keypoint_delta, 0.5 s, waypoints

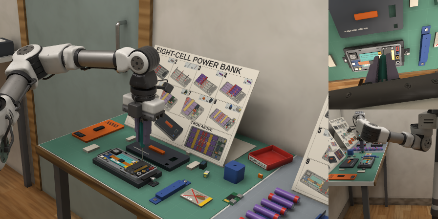R -42 516 1041, 0 100 0, 79 0 -61, 14. Base. Camera 1466, 1 38 92, 100 -3 0

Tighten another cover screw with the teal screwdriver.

R500501500527500500473500502 B499500500
